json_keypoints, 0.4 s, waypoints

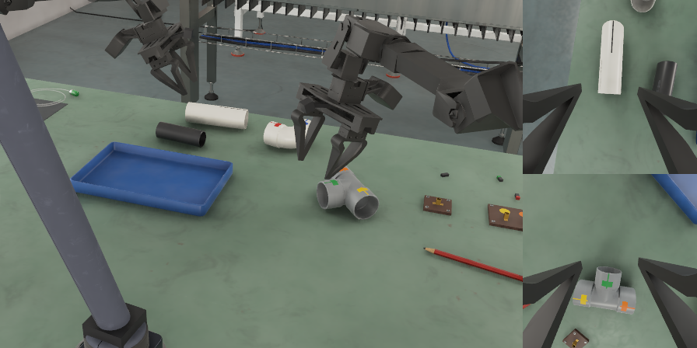R 432 -68 934, -22 14 -97, 57 82 -1, 66. L 628 268 932, 12 -44 -89, -98 -20 -3, 66. Camera -373 -291 1376, 81 32 -49, 39 -92 5
{"right": {"points": [459.2, -84.3, 1049.7, 408.0, -103.1, 934.4, 456.8, -32.3, 933.3]}, "left": {"points": [613.5, 321.0, 1038.0, 585.9, 259.0, 930.1, 670.1, 276.4, 932.9]}}

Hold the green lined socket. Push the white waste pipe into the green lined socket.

{"right": {"points": [479.7, -116.5, 1048.5, 426.3, -125.4, 933.1, 486.3, -63.8, 932.6]}, "left": {"points": [613.8, 320.7, 1038.1, 585.6, 259.1, 930.1, 669.9, 275.7, 932.9]}}
